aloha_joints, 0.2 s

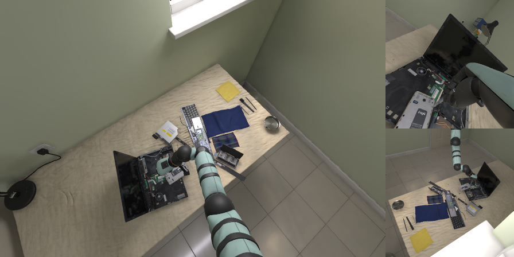R joints 25 20 48 -75 -47 -36, 417 30 890, 5 7 -100, 22 97 8, 0, tips 15 39 124, 21 53 126, 5 53 125, -12 43 55, -28 40 51. Torso joints 597. Base. Camera 246 -34 1777, 30 -22 -93, -59 -81 0
[0.430, 0.356, 0.832, -1.300, -0.823, -0.626, 0.00, 0.015, 0.039, 0.124, 0.021, 0.053, 0.126, 0.005, 0.053, 0.125, -0.012, 0.043, 0.055, -0.028, 0.040, 0.051, 0.597, 0.000, 0.000, 0.000]

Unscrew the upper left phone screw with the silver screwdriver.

[0.461, 0.269, 0.967, -1.274, -0.784, -0.531, 0.00, 0.017, 0.054, 0.118, 0.020, 0.043, 0.121, 0.005, 0.047, 0.122, -0.012, 0.043, 0.055, -0.028, 0.040, 0.051, 0.597, 0.000, 0.000, 0.000]
